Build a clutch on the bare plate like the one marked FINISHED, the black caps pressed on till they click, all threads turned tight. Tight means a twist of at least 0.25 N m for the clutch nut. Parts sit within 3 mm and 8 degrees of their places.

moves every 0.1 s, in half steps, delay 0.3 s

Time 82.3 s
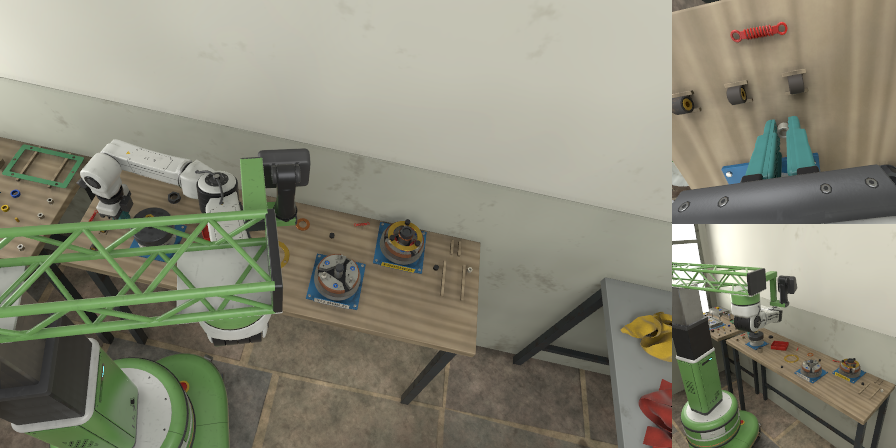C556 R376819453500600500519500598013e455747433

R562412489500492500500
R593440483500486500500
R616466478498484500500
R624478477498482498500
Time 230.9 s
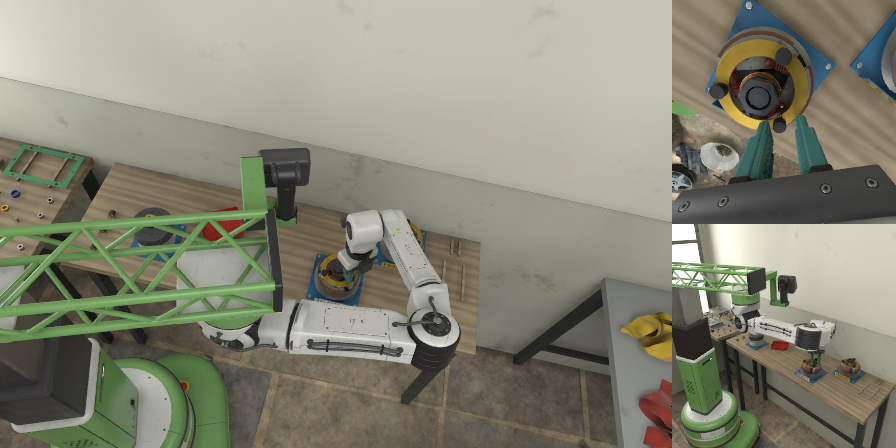C556 R544801407502600497584500555028e568721333

R500514500
R500516500
R500520500
R500524500
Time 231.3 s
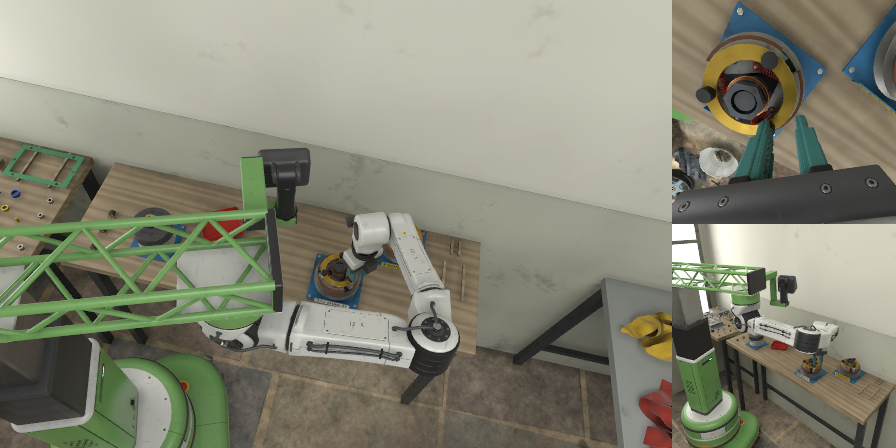C556 R546803408500600500584500555028e568722332

hold
hold
R500500500502500498540
R499474504502500498540
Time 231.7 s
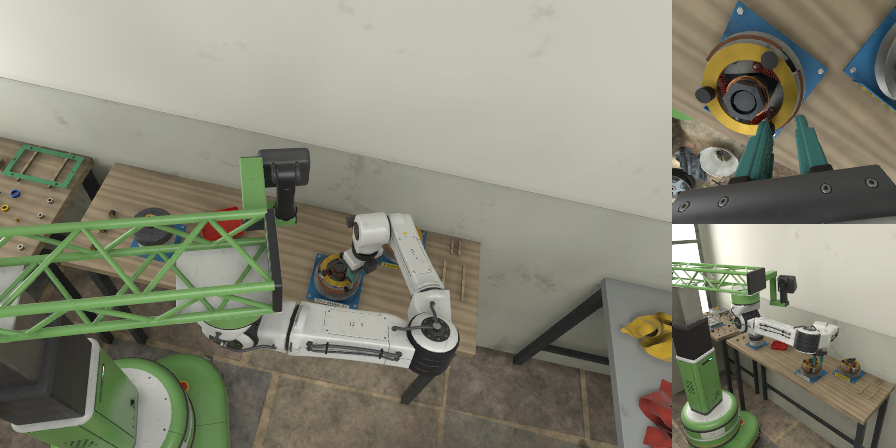C556 R546803408499600499584501555028e568722332

R497434522502500498540
R494404542500500498540
R491402561500500498540
R491416565500500500540
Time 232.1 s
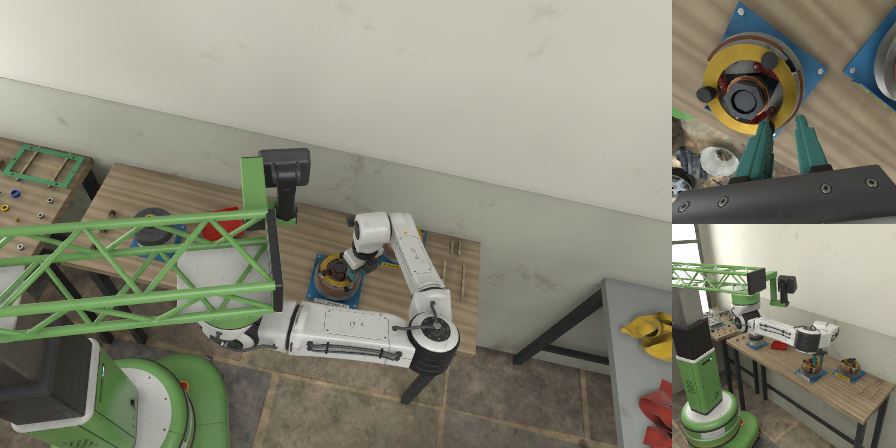C556 R546797410500600500583501555040e568719333

R492448555500500500536
R494476540
R497492522
hold
